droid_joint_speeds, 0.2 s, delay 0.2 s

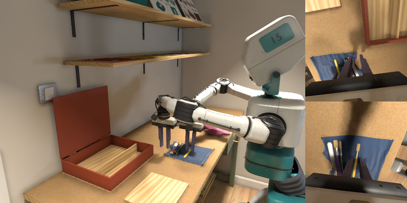R joints 104 14 -108 93 105 -70 -15, 438 4 16, 0 9 -100, -100 -1 0, 22. L joints 105 23 -107 75 109 -80 -40, 545 111 61, 0 -7 -100, 100 1 0, 29. Torso joints 256. Base. Camera 30 1109 596, 49 -83 -25, -86 -51 -1

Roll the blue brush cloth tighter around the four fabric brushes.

[0.11, 0.07, 0.00, 0.04, 0.12, 0.06, -0.06, 0.83, 0.00, 0.00, 0.00, -0.01, 0.00, -0.01, 0.00, 0.77, -0.003, 0.000, 0.000, 0.00]
